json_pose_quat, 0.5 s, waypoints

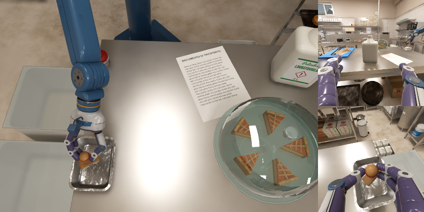R 611 -768 121, 39 -58 -71, -83 -56 0, 23, tips 0 -20 146, 12 20 146, -12 20 147. L 588 317 208, 62 -78 -5, -78 -62 -6, 126, tips 0 75 145, 12 -74 147, -12 -74 147. Camera 860 -714 776, -31 28 -91, 68 74 0
{"right": {"position": [0.611, -0.768, 0.121], "rotation": [0.180, 0.816, -0.435, 0.334], "gripper": 0.023, "thumb": [0.000, -0.020, 0.146], "index": [0.012, 0.020, 0.146], "middle": [-0.012, 0.020, 0.147]}, "left": {"position": [0.588, 0.317, 0.208], "rotation": [0.280, 0.643, -0.336, 0.628], "gripper": 0.126, "thumb": [0.000, 0.075, 0.145], "index": [0.012, -0.074, 0.147], "middle": [-0.012, -0.074, 0.147]}}

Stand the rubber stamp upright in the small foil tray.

{"right": {"position": [0.613, -0.766, 0.075], "gripper": 0.009, "thumb": [0.000, -0.011, 0.143], "index": [0.012, 0.014, 0.144], "middle": [-0.012, 0.012, 0.145]}, "left": {"position": [0.588, 0.318, 0.208], "rotation": [0.280, 0.645, -0.335, 0.627]}}
